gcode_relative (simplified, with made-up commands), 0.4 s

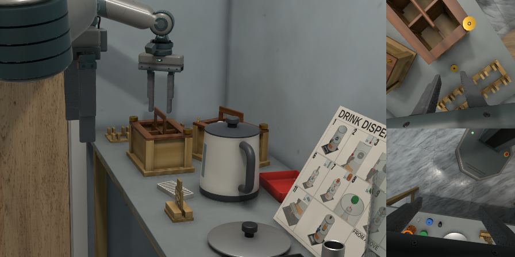R 405 -176 309, 0 0 -100, -35 94 0, 128. L 495 678 127, 0 0 -100, -98 19 0, 44. Base. Camera 595 -1208 597, 0 96 -27, 100 1 3

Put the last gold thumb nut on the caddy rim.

T2 G91 G1 X-4.4 Y3.5 Z-53.4 A0.1 B-0.3 C4.5 S44.1
